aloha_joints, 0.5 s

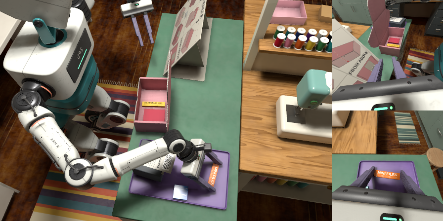R joints 84 41 -82 75 -122 65 48, 712 -304 21, 61 -9 -79, -15 -99 0, 94. L joints 99 93 -76 139 -61 57 -14, 357 178 162, 38 -67 -64, -87 -49 0, 34. Torso joints 212. Base. Camera 608 -613 1016, -11 48 -87, 98 18 -2
[1.726, 1.617, -1.320, 2.419, -1.071, 0.987, -0.242, 0.26, 1.466, 0.719, -1.436, 1.315, -2.137, 1.136, 0.834, 0.73, 0.212, 0.000, 0.000, 0.000]

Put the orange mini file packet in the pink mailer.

[1.726, 1.617, -1.320, 2.420, -1.070, 0.987, -0.242, 0.26, 1.528, 0.744, -1.406, 1.366, -2.097, 1.217, 0.811, 0.65, 0.212, 0.000, 0.000, 0.000]
